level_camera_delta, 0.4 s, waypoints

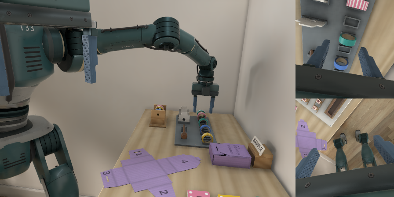R -137 56 291, 0 100 0, -72 0 -70, 110. L 253 295 879, -1 100 0, 99 1 -16, 59. Base. Camera 1186, 0 27 96, 100 -2 0

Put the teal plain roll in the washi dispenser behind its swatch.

R500500500 L507517497500500499500 B500500500
